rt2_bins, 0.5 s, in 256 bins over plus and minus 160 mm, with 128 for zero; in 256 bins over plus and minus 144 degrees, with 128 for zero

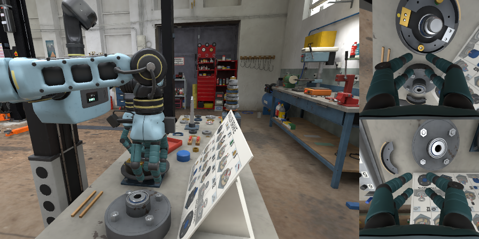R 465 -380 1042, 0 0 -100, 0 100 0, 26, tips 19 -21 131, 19 21 131, -19 21 131, -19 -21 131. L 343 -152 996, 0 0 -100, 95 32 0, 24, tips 19 20 131, 19 -20 131, -19 -19 131, -19 20 131. Base. Camera 584 -749 1258, -15 96 -25, 99 15 -1

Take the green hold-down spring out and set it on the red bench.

0 128 128 128 128 128 128 196 128 128 128 128 128 128 128 128 128 128 128 128 128 128 107 128 128 121 200 128 128 128 128 128 128 128 128 128 128 128 128 128 128 128
